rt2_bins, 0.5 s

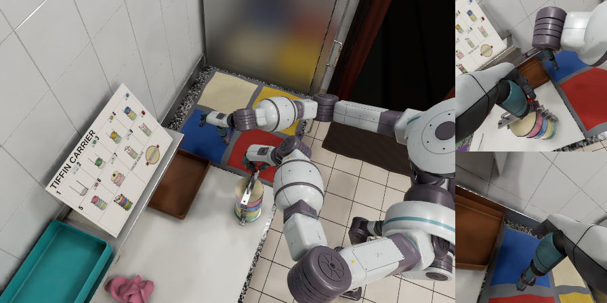R 900 -54 157, 13 -4 -99, 95 -29 13, 119, tips 21 -14 152, 30 130 154, 6 130 155. L 649 99 282, 2 -1 -100, -100 -4 -2, 7, tips 22 -43 153, 29 -71 155, 6 -71 154. Base. Camera 496 763 1519, 20 -47 -86, -92 -39 0

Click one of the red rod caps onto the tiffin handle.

0 128 128 128 128 128 128 0 128 128 128 128 128 128 128 128 128 128 128 124 128 128 128 255 128 128 128 128 128 128 128 128 128 128 128 128
